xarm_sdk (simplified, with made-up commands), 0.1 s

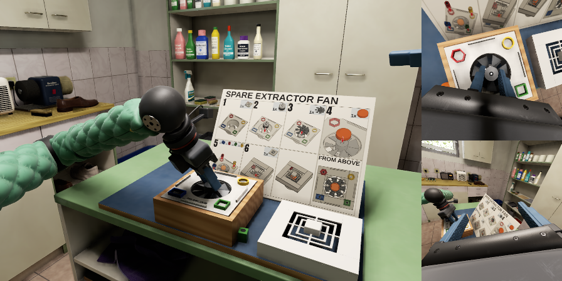R 692 -211 1265, 35 93 -7, 88 -30 37, 110. L 585 120 975, 47 -16 -87, -33 -94 0, 29. Camera 134 -225 1263, 76 57 -32, 60 -80 -2
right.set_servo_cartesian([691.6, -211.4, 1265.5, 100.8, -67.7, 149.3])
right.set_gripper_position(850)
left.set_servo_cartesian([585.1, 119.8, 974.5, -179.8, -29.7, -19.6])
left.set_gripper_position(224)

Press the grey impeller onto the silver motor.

right.set_servo_cartesian([691.6, -211.5, 1265.3, 100.8, -67.7, 149.3])
left.set_servo_cartesian([585.3, 119.9, 971.0, -179.9, -29.4, -19.5])
left.set_gripper_position(11)
